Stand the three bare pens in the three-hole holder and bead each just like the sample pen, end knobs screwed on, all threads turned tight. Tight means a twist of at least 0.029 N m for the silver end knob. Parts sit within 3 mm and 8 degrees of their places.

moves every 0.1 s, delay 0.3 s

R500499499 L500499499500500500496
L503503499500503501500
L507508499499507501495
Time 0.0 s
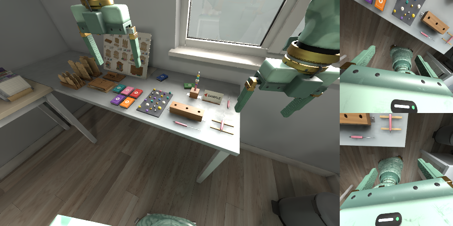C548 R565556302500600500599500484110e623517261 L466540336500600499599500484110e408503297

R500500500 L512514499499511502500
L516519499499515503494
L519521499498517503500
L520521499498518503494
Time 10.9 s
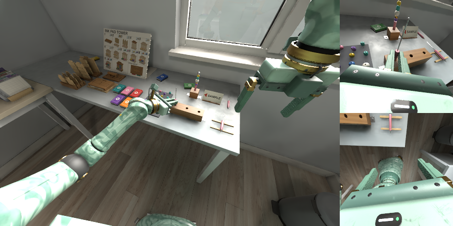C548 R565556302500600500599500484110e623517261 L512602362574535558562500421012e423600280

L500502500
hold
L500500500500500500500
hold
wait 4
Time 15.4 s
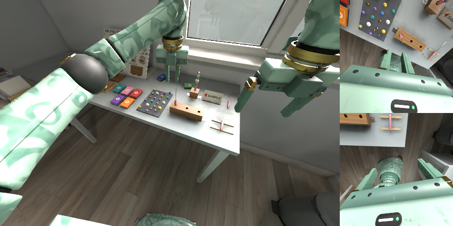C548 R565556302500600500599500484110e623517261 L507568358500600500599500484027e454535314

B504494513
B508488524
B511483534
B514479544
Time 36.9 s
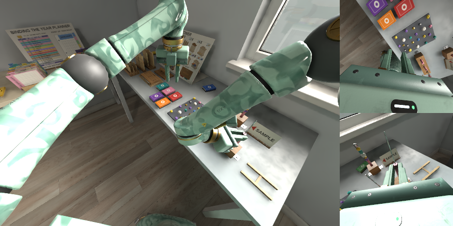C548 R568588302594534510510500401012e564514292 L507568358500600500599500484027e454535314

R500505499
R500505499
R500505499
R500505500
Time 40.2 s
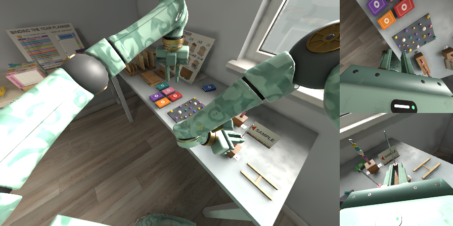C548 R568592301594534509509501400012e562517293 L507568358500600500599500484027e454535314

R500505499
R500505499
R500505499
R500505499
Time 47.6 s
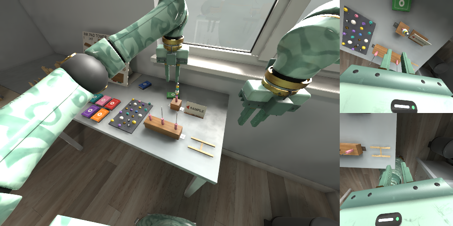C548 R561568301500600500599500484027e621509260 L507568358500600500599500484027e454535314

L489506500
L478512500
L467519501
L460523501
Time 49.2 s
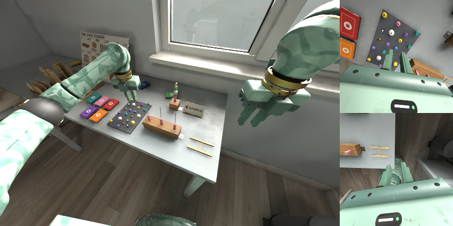C548 R561568301500600500599500484027e621509260 L455599360501600500599499484021e413560305

L498509499
hold
hold
hold
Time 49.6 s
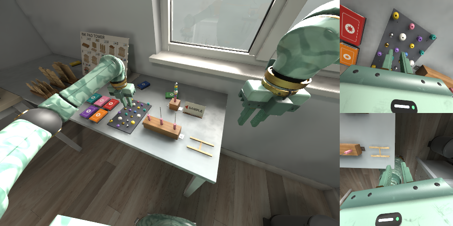C548 R561568301500600500599500484027e621509260 L448609361500600500599499484021e409567301

hold
hold
L501500500
hold
L501499500
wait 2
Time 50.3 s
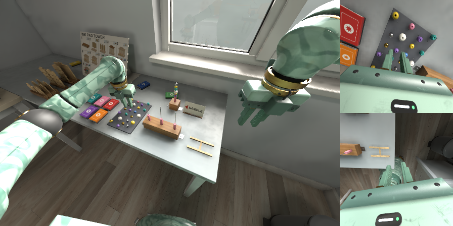C548 R561568301500600500599500484027e621509260 L449609361500600500599500484021e409567301

L499509498
L499518497
L499519497
L500513499
L500506500
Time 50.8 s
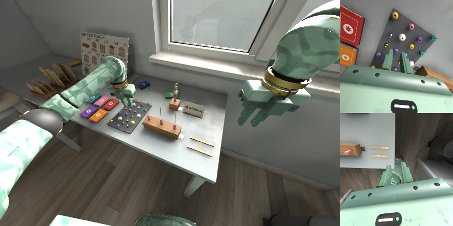C548 R561568301500600500599500484027e621509260 L449610361500600500599500484021e409567301

L500502499
L500500499
L500499499500500500489
hold
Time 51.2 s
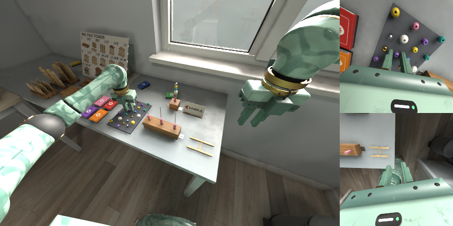C548 R561568301500600500599500484027e621509260 L448617360500600500599500484021e410571299

hold
hold
L500497500
L501486499
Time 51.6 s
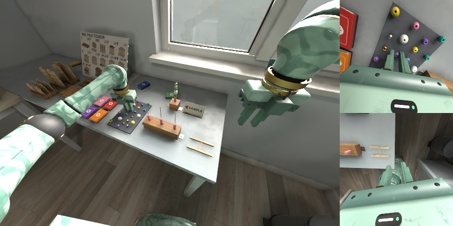C548 R561568301500600500599500484027e621509260 L448617360500600500599500484014e410571299

L504474497
L515465491
L526462484
L532463481
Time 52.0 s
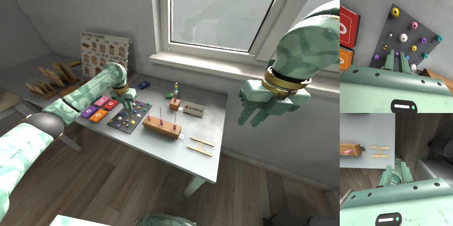C548 R561568301500600500599500484027e621509260 L449611359500600500599500484014e409568300

L534464480e508478512
L534464479e511476513
L535465479e513473513
L537467478e516473512
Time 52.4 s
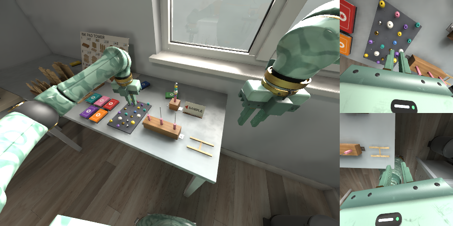C548 R561568301500600500599500484027e621509260 L462595352500600501599500484014e410559305

L540471476e519474512
L542476475e522477511
L542480475e526480510
L544485474e530483509
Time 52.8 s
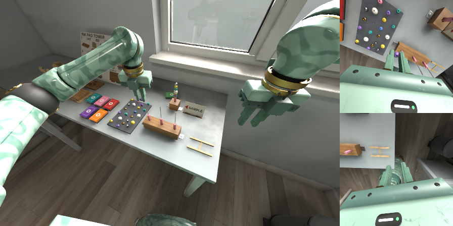C548 R561568301500600500599500484027e621509260 L477581343500600501599500484014e417547310

L545490473e533487508
L543495474e534491507
L539499477e531495505
L529502483e523499502
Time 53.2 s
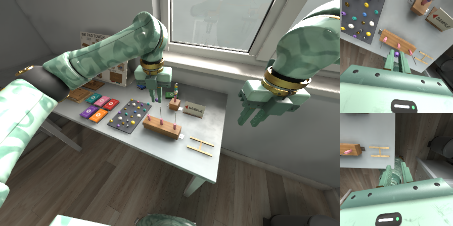C548 R561568301500600500599500484027e621509260 L494575333500600500599500484014e426541313

L517504489e515502501
L508503494
hold
hold
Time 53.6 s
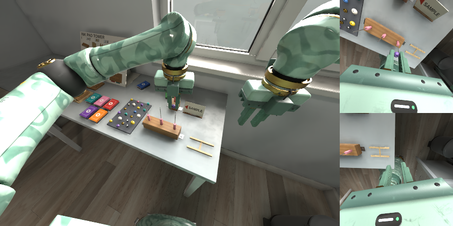C548 R561568301500600500599500484027e621509260 L508575324500600500599500484014e438538314

hold
hold
hold
L499500500
hold
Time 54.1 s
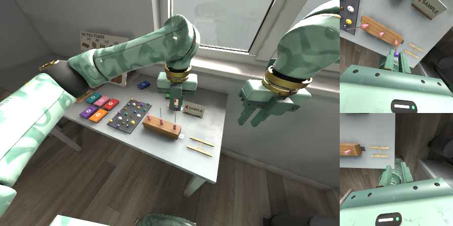C548 R561568301500600500599500484027e621509260 L509576323500600500599500484014e440539314

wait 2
L500504496
L500507493
L500507495
L500506499
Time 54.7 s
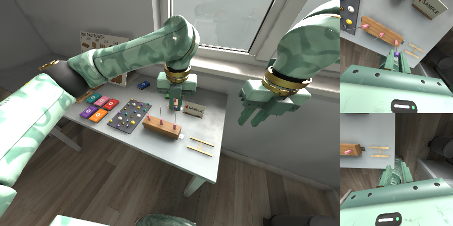C548 R561568301500600500599500484027e621509260 L509576324500600500599500484014e440539314

L500506501
L499508501
L499516501
L500525501e500524497
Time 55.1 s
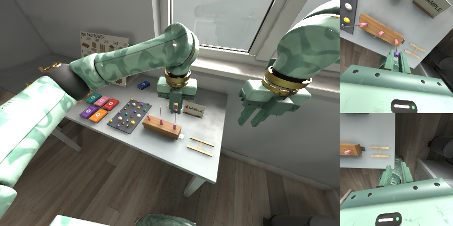C548 R561568301500600500599500484027e621509260 L509579322500600500599500484014e439541314

L500530500e500529496
L499530500e500527496
L499525500
L500517500
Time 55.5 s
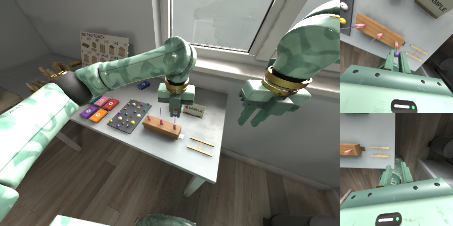C548 R561568301500600500599500484027e621509260 L509586323500600500599500484014e439547314

L500508499
L500502499
hold
hold
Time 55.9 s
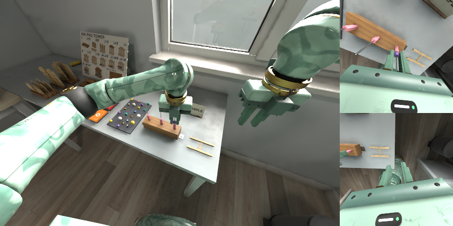C548 R561568301500600500599500484027e621509259 L509597323500600500599500484014e439556312

L500500499500500500510
L500500499500500500507
hold
hold
L500492500
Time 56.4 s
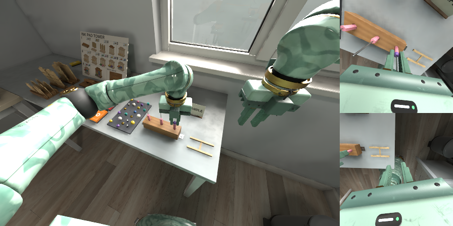C548 R561568301500600500599500484027e621509260 L509597323500600500599500484018e439557312

L500480500
L499466499
L499454499e501464505
L495449501500502500500e499461503
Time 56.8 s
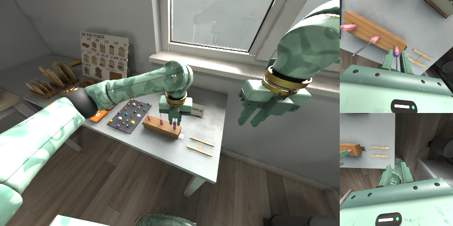C548 R561568301500600500599500484027e621509260 L509595323500600500599500484021e439553313

L488450504500504501500e493462501
L479454508500506501500
L471461512499508500500
L463468515499510500500e471472493
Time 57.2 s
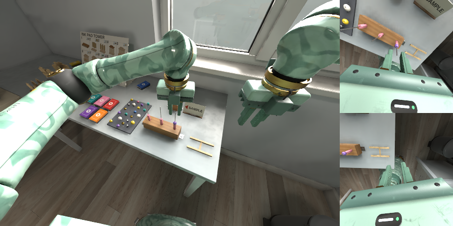C548 R561568301500600500599500484027e621509260 L507576323500600501598500482021e437538314

L458475517500511500500e466475490
L455486519500512501500e466484489
L454500519500512501500e465500489
L456513519500512500500
